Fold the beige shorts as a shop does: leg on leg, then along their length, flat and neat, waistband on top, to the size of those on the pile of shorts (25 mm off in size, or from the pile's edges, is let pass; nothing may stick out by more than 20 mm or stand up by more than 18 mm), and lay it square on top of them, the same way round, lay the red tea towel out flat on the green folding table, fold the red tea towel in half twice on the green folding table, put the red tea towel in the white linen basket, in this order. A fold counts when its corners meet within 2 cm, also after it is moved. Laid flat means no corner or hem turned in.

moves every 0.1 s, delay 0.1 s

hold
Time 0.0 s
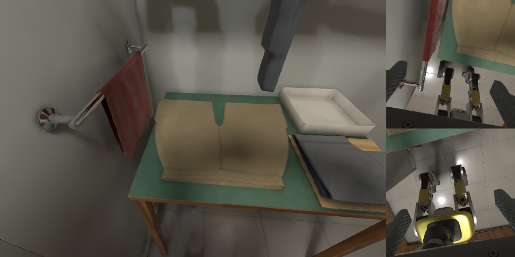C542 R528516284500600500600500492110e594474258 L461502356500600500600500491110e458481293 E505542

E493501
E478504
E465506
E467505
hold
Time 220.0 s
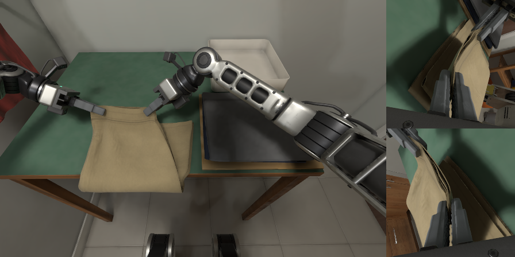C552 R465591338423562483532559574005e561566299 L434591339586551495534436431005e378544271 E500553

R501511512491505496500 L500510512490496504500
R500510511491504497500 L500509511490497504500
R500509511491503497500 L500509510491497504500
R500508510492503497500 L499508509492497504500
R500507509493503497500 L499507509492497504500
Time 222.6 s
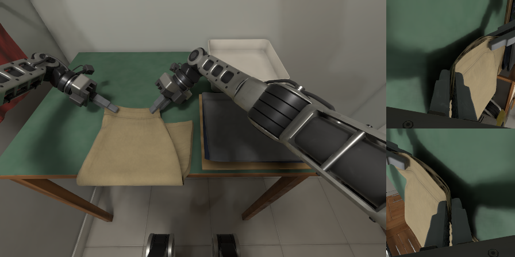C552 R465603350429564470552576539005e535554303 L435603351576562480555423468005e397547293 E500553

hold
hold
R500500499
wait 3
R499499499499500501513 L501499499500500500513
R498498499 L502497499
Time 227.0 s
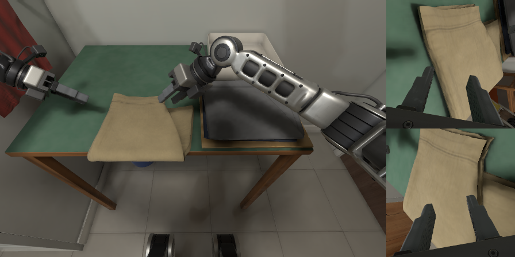C552 R478587347430572506563558551042e572561301 L419588348574567509562438452044e377537274 E500553

hold
hold
hold
hold
hold
R502499498503499500503 L500499499503501500500
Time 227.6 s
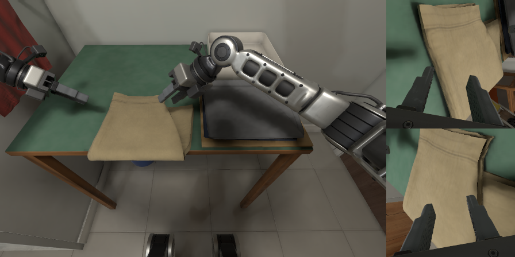C553 R478587347430572506563558551042e572561299 L419588348574567509562438452044e377537273 E500553

R504498497507498500500 L500498497507502501500
R505498496508498500500 L500497496508503501500
R505497496509497500500 L500497496509503501503
R505498496510497500500 L500497496510503500500
R505498495510497500500 L500497495510503500500
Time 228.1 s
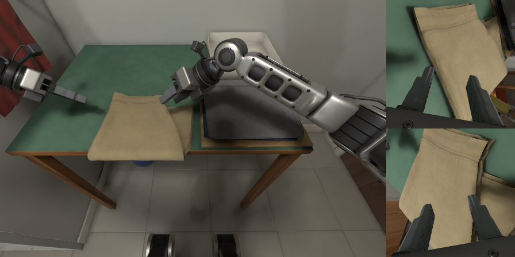C553 R480586345430571511562551560045e576562298 L419587347573567513561445443047e375537268 E500553

R505497494510497499500 L500498494511503501500
R506497494511496499503 L500498494512504501500
R506497493512496500500 L500497494512504501500
R506498493513496500500 L500497494512504501500
R506498493513496500500 L500497492513504501500
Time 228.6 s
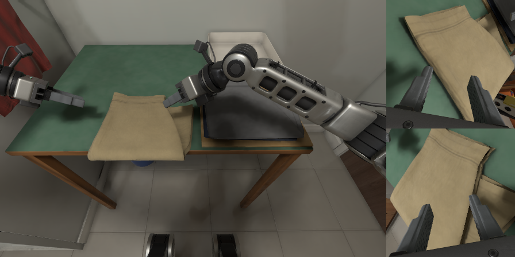C553 R483585342430568521558537573048e583563294 L419586344574564522557459429047e372536261 E500553

R506498492514496500500 L500498492514505501503
R506497491514495500500 L500497492515505502500
R506497491515495499503 L501497491515505501500
R506498491515495499500 L501498490515505501500
R506498490515495500500 L500498490515505501500
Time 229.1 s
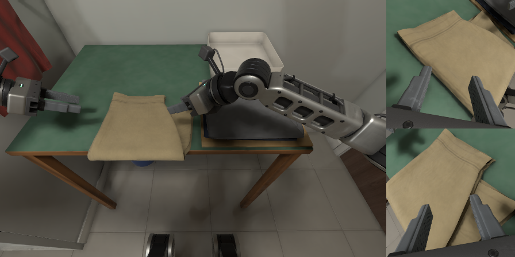C552 R487583338428561533551515585051e590564289 L419585339575558532551481416050e369533252 E500553

R506498490516495500500 L500497490516505501500
R506498489517495500500 L501498489517505502503
R505498489517495500500 L501498488517505502500
R505498488517495500503 L501498488517506501500
R505498488517495499500 L501498488517506501500
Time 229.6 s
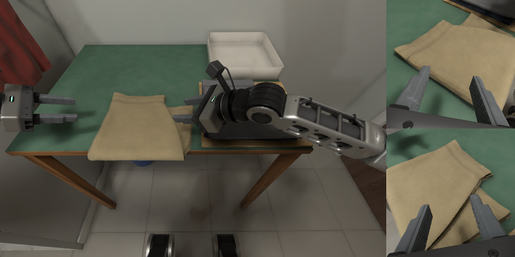C552 R490582332425550543543488590051e597566281 L419583333577549542543510410053e368530244 E500553

R504498488517495499500 L501498487517506502500
R504498487517495499500 L501498487518506502500
R504499486517495499500 L501499486518506502503
R504500485517496497500 L501500485518504504500
R504502484517498494503 L500502484518502506500
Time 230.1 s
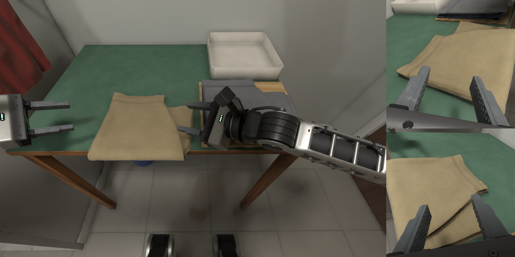C553 R492581325421536550534458584054e603569272 L419582326580536547532540414056e367526238 E500553

R504505483517499493500 L500504482517501508500
R504507482516498493500 L501506480517501508500
R504509481516498493500 L501507479517501508500
R503510480516499493500 L501509480517501508503
R503511481516499493500 L501510480517502508500
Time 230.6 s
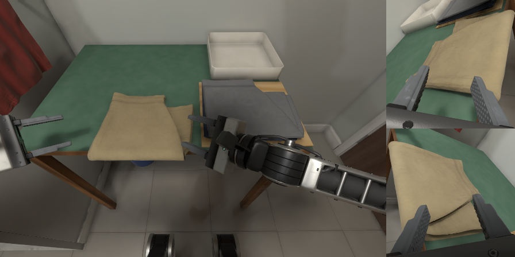C553 R494584315423529557524430568057e605574261 L420585316577530556523569431056e368522231 E500553

R503512482516498493503 L502511480516502507500
R503513484516498493500 L502512482516501507500
R503514486515499493500e499507476 L502512484516501507500
R502513488515499494500e498507477 L502512486515501507500
R501512490514499494500 L502512490514501507500
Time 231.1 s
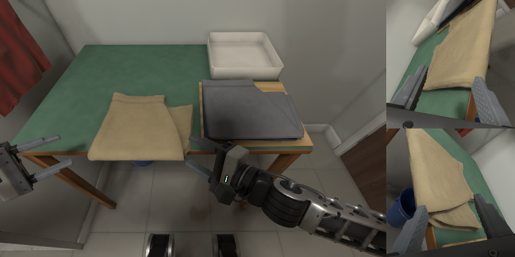C552 R496591306425521562511411544060e605579247 L420591306575522562512588455059e368522228 E500553

R500508495508499496500e498503490 L502508494509501504500
Re502497504
R500501500501500500500e503496508 L500501500501500501503e500502498
R501505499506500498500e500500498 L501505498506501503500
R501510497511500496500 L502509497511501504500
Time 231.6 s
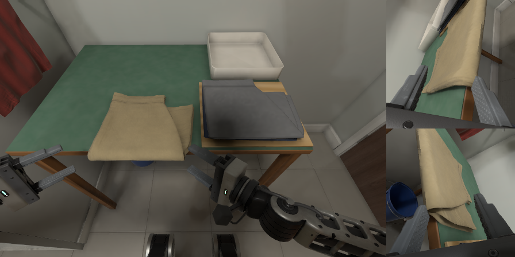C553 R496594303425517564506405532060e605580243 L421594303574518565505594467060e368524230 E500553

R500511498513500497500 L502511498513500504500
R499511500513501498500 L502511499513499503500
R499511501512502499500e482514470 L502511500512499501500
R499512501511502499500e487509485 L503511501511499500500
R498512501510502499500 L503511501511499500500
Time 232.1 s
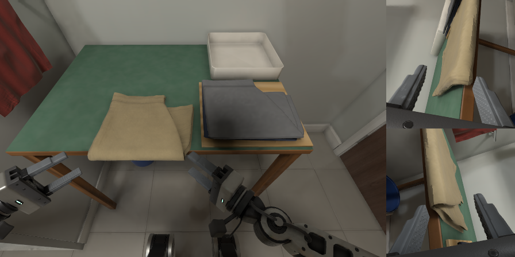C552 R496600302427506568501401510060e598586230 L422600302573507567500599489062e367530238 E500553

R497511500510502500500 L504512501511499500500
R497510500511502500500 L504512501510499500500
R497510500510502500500 L503512500509499500500
R497510500509502500500 L502511500509499500500
R497510500508501500500 L503510501508499500500
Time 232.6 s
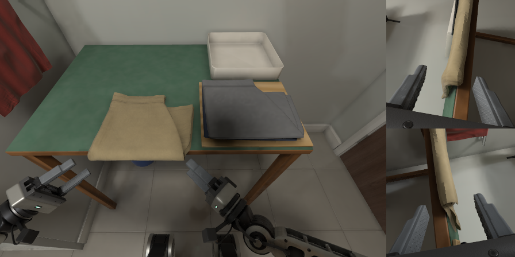C553 R495606303429493570500400491060e596588235 L424606302572494569500600509062e370541249 E500553

R498506500506500500500 L503507501505499500500
hold
hold
R497500503499500500500 L502499503
R494499506498500500500 L505499506500500500497
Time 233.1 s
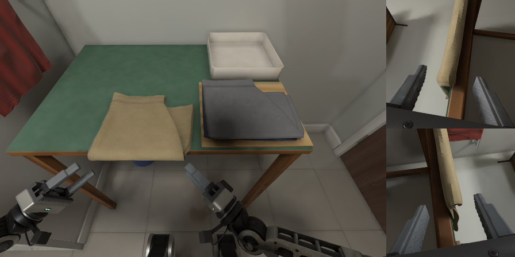C552 R494609303430487570500402482060e594589238 L425609302571488569500599517062e372546253 E500553

R492498509498501500500 L507499509
R491497510498500500497 L508498510
R490498511497500500500 L509498511499500500500
R490497511497500500500 L510499511499500500497
R490497511497500499500 L510499510
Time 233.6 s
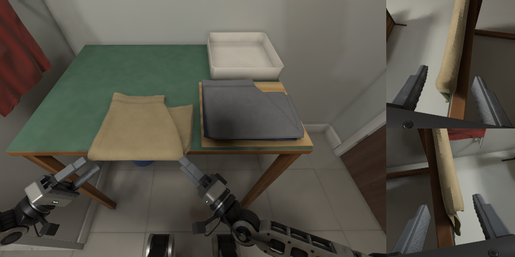C553 R489608307430490571500401486057e590591239 L429608307571488569500599517059e372546255 E500553

R490497510497500500500 L509499510
R492498508498500500500 L507499509499500500500
R494499507498500500497 L506499507
R497499504
hold
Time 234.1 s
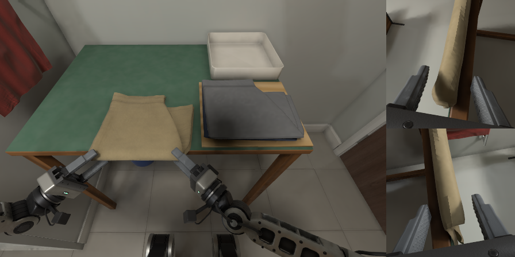C552 R485607312430493571500400491054e585594239 L433608312571489569500599516056e373547257 E500553

R500500500
L500500500
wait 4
R500500501
hold
hold
hold
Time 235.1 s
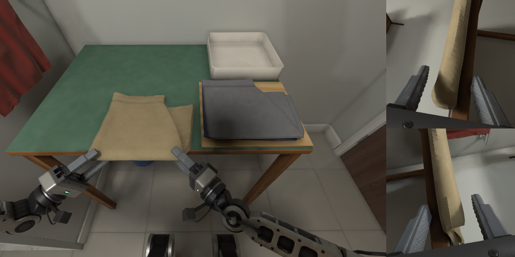C553 R484607313430494571500400491054e584594239 L433608312571489569500599516056e373547257 E500553

R500500500500500500494 L500500500500500500494
hold
R500500500500500500494 L500500500500500500494
hold
R500500500500500500497 L500500500500500500496
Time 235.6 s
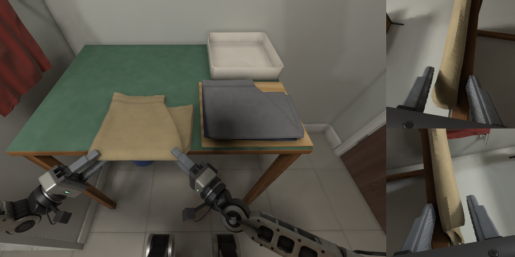C552 R484607313430494571500400491042e584594239 L433608312571489569500599516044e373547257 E500553

hold
R500500500500500500494 L500500500500500500494
hold
R500500500500500500494 L500500500500500500494
hold
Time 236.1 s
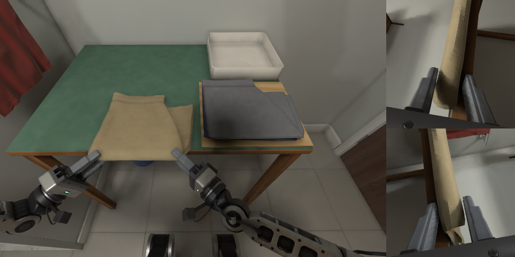C552 R484607313430494571500400491027e584594239 L433608312571489569500599516028e373547257 E500553

hold
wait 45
R500500500500500500494 L500500500500500500494
hold
L500500500500500500495
R500500500500500500496
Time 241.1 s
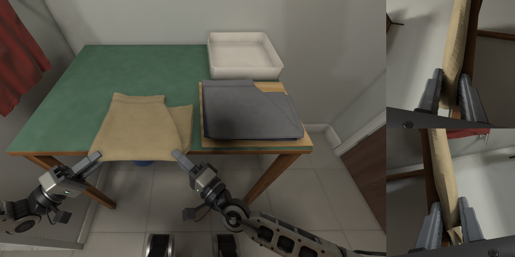C552 R484607313430494571500400491021e584594239 L433608312571489569500599516017e373547257 E500553

hold
hold
R500500500500500500494 L500500500500500500494
hold
R500500500500500500496 L500500500500500500496
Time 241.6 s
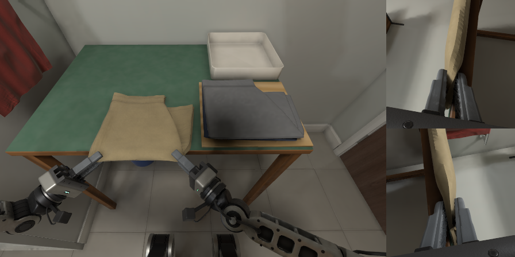C552 R484607313430494571500400491012e584594239 L433608312571489569500599516012e373547257 E500553

hold
R500500500500500500497
hold
L500500500500500500497
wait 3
Re503499505
Re505497511
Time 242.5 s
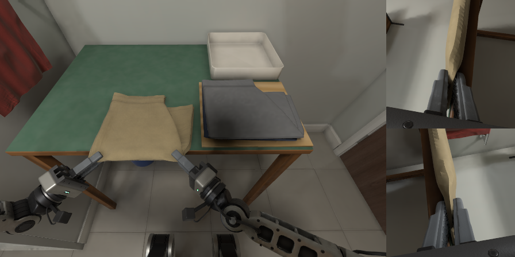C552 R484607313430494571500400491009e584594239 L433608312571489569500599516009e373547257 E500553

R500499500499500500500 L500498500499500500500
R500496500496500500500e501500496 L500495500496500500500
R500494500494500500500e497502488 L500493500494500500500
R500492500494500500500e494504482 L500491500493500500500
R501490501493500500500e494503483 L499491500492500500500
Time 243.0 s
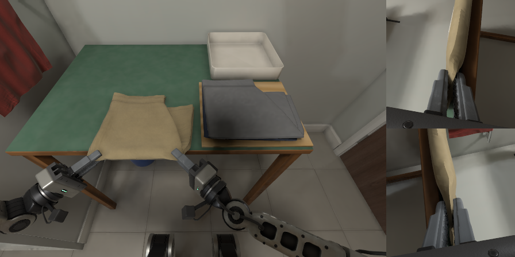C553 R484605313430498572500400498009e585594239 L433606312571493570500600509009e372544255 E500553

R501490501492500500500e498501491 L500490501491501500500
R500489500492500500500e505498505 L500489501491501500500
R500489500492500500500e512494521 L499488501491500500500
R500489501491500500500e516490531 L500487501489500500500
R500489503489500500500e514488534 L500487503488500500500
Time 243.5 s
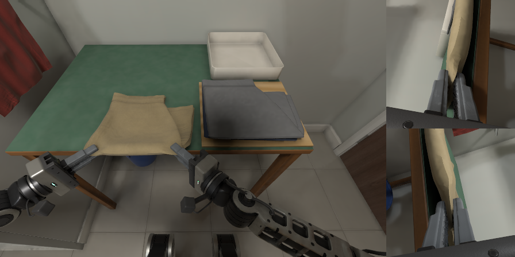C553 R484599314430508571501401512009e586594239 L433600313572506569500600492009e369536247 E500553

R500488504488500500500 L500486504488500500500
R500487505488500500500 L500486506487500500500
R500486507487500500500 L500485507486500500500
R501486508487499500500 L500484507486501500500
R500485508487499500497 L500483508486501500500
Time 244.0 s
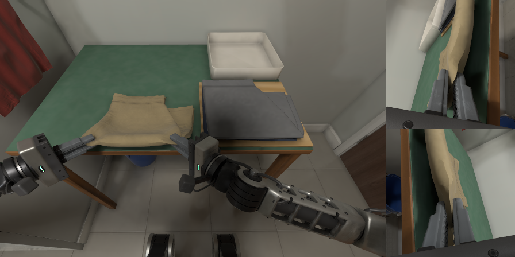C553 R484592317430524568501406534009e591587257 L434592316572523566500595467008e367529237 E500553

R500484509487500500500 L500483509486500500500
R500483510488500501500 L500482509487500500500
R500482510488500501500 L500481510487500500497
R500481510487500500500 L500480511487500500500
R500480511487500500500 L500480512487500499500
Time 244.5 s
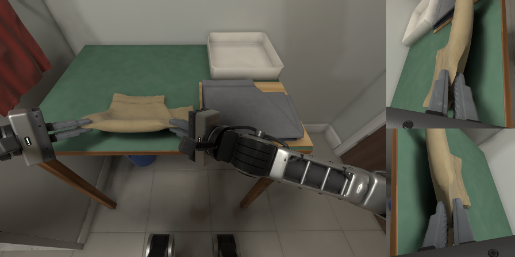C553 R484583322430539560501416555008e592579272 L433582321572539558499584445008e367525233 E500553

R500479513487500500500 L500479512486500499500
R500478514487500500500 L500478514486500500500
R500477514487500500500 L500477515487499500500
R501478515488500500500 L499477515488499500500
R501477515489500500500 L499477516489499500500
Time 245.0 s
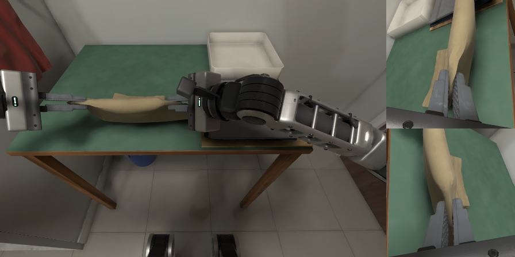C553 R485571329430552549501432573008e590568286 L434570329572551547499568427007e367524237 E500553

R500476515489500501500 L500476517490499500500
R500476516490500501500 L500476517490500500500
R501476516492500500500 L500475517491500500500
R501475517493500500500 L500475517493500500500
R502473518493500500500 L501474517494500500500
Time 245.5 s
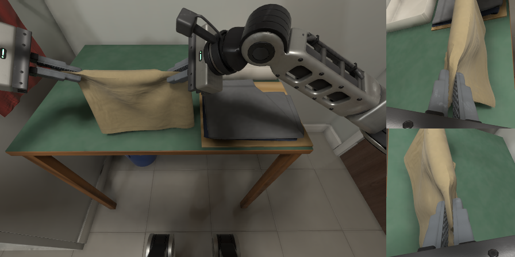C553 R485558338430559539501446584008e586557296 L434557338571559537499554416007e369531249 E500553

R502473518494500500500 L502473518494500500500
R503473519494500500500 L503472519494499500500
R504473519494500500500 L504473519494499500500
R505474519495500500500 L504474519495500500500
R505476518497500500500 L504476518496500500500
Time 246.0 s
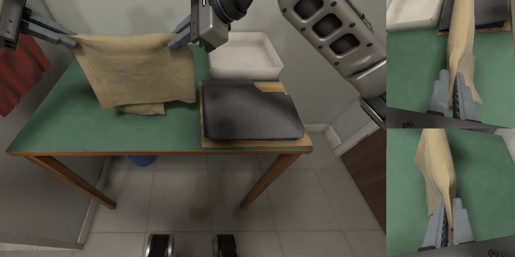C553 R486544348430564532501456590008e581546302 L435543348571563530499544410007e374534266 E500553

R505479517498500500500 L505479517
R507482516498500501500 L507482516499500500500
R510485515 L509485515
R514487514501500500500 L513487513
R519488512 L518488512501499500500
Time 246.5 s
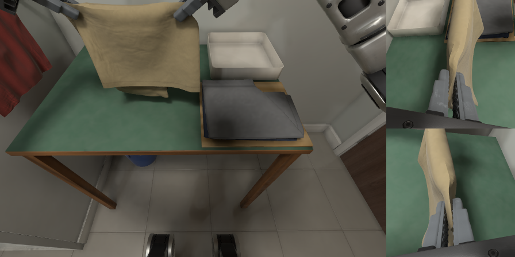C553 R490534357429564529501459591008e578539305 L439533357571564528499541409007e381532280 E500553

R525488512502500500500 L524488511502499500500
R529489512502500500500 L528489511503499500500
R531490511502500500500 L531490510
R532492511502500500500 L532491509502500500500
R532494510502500500500 L532493509503499500500
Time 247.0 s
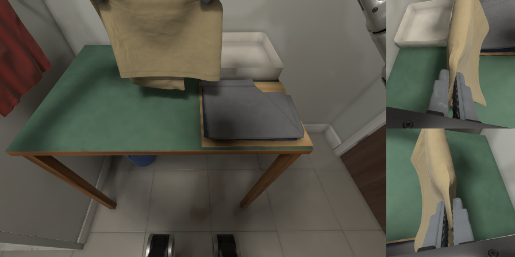C553 R505528363429563531500456590008e583536304 L454527363571564531500544410007e388529288 E500553

R532495510502499500500 L531495509503499500500
R530497510502499500500 L529497509
R528499510502500500500 L527498509502500500500
R527500510502500500500 L526499508502499500500
R526499508 L525499508502499500500
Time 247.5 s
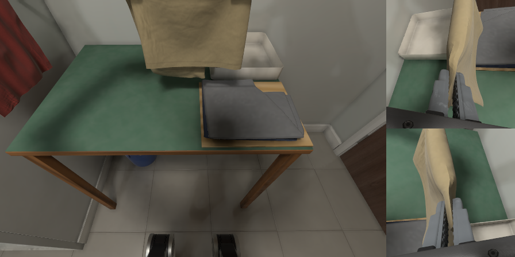C553 R521526369429562533499452588008e589535301 L470525368570562534500548412007e397527296 E500553

R526500508501500500500 L525500507502500500500
R525500508502500500500 L525500507502499499500
R525500507502500500500 L525500506502499500500
R525500507502500500500e508496496 L524500506502500500500
R524500507e508495495 L523500506
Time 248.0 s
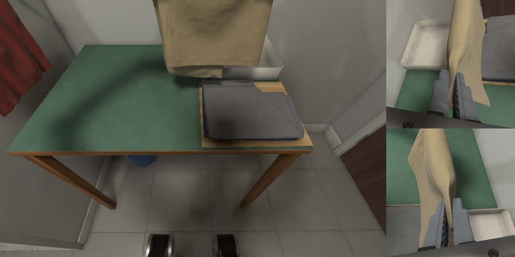C553 R535526373429561535499450586008e593535299 L484525371570561537501550414007e405526301 E500553

R523500507501500500500 L522500506502499500500
R522501507502499500500 L522500506502499500500
R522500507 L521500507
R521500507501500500500 L520500507501500500500
R519500507501500500500 L519500506502500500500
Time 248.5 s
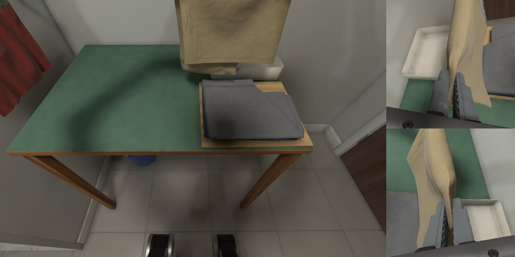C553 R547527377428560535498448585008e595533297 L496526375570560538502552415007e414525306 E500553

R518501507502500500500 L517500506
R517501507 L516500507502499500500
R516501507 L516501507
R515500507501500500500 L515501507501500500500
R514501507502500500500 L513501508501500500500
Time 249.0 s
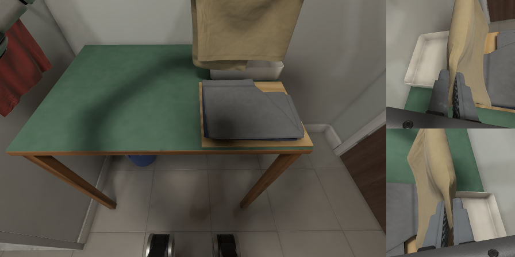C553 R557527381428559536498446584008e595530298 L506526379570559540502554416007e422524308 E500553

R513502507 L512502508502500500500
R512502508 L511502507
R511502508501501500500 L511502506
R510503507 L510502507501500500500
R510502506501500500500 L509502506
